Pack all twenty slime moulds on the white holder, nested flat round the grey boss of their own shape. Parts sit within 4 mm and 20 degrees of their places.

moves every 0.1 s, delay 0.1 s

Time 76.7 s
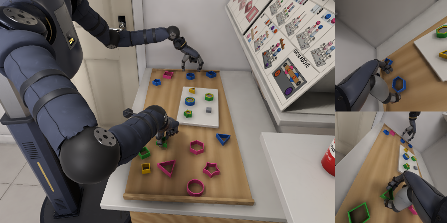C539 R492655402500600500534500594026t514521624i524559626m506566625r490541566l479539559e464573310 L529650532500600500400500496067t515494624i524412625m507413625r490460566l479461560e425607530

R508476520500501500500t501513498i499497499m500495499r500500497l500500497e514494510
R514486535500503500500t501514497i499494498m500494498e524504525
R519494545499504500500t501510498m500495498r500500497
R521498548499505500500t501508499i499495498m500497499r500500497l501501498
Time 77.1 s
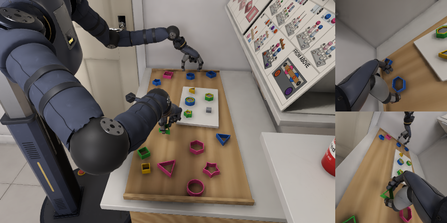C539 R496645414500600500536500593023t514524624i525561626m506565625r490540563l479539557e473573319 L528649532500600500400500496067t515494624i524412625m507413625r490460566l479461560e425607530

R520499549500506500500t501509498l501501498
R520500550501506500500t501510498i498495498m500496499r500500497l501501498
R520500550501506499500t502512497i498494498l500500498
R520500549500507499500i498493498m500495498r500501497l500500498e516509549
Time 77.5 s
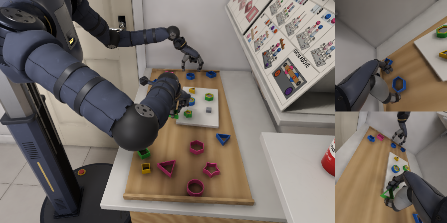C539 R505645433499600500543500590023t514524624i524561626m506565625r490541561l479540555e481578334 L528650532500600500400500496067t515494624i524412625m507413625r490460566l479461560e425607530

R520500549500507499500l500500498e514506550
R521500550500506499500r500501497
R521499549500506499500t501511498l500501499
R521499549500506499500
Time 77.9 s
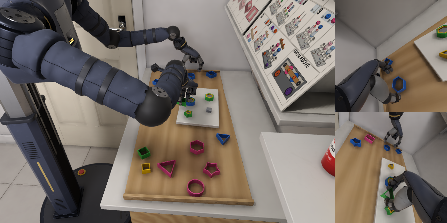C539 R514645455499600500552501585023t515524624i524561626m506565625r490541558l479540552e487581357 L529650532500600500400500496067t515494624i524412625m507413625r490460566l479461560e425607530

R520500547501506499500r499501499l500501499
R518500544501505499500
R516501539500504499500e494495546
R514501533500503499500
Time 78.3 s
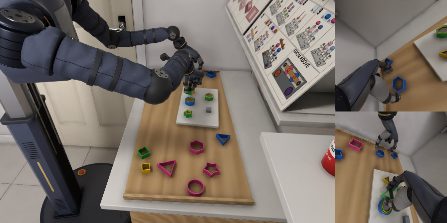C539 R523645476499600500559501581023t514524624i524561626m506565625r490542556l478542551e487582380 L529650532500600500400500496067t515494624i524412625m507413625r490460566l479461560e425607530

R512504525500502499500
R508507517501502499500
R505507510
hold
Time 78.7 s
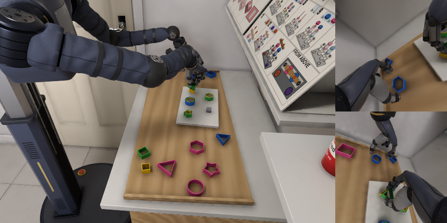C539 R528647488500600500562500578023t514524624i524561626m506565625r490542556l478542551e483581396 L528650532500600500400500496067t515494624i524412625m507413625r490460566l479461560e425607530

R501501500500500500500
hold
hold
R500502499501500496500
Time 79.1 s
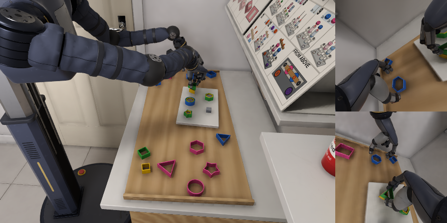C539 R528648489500600500562500578023t514524624i524561626m506565625r490542556l478542551e483581398 L528650532500600500400500496067t515494624i524412625m507413625r490460566l479461560e425607530

R499504499502500494500
R499505500502500496500
R500505500
R499507500
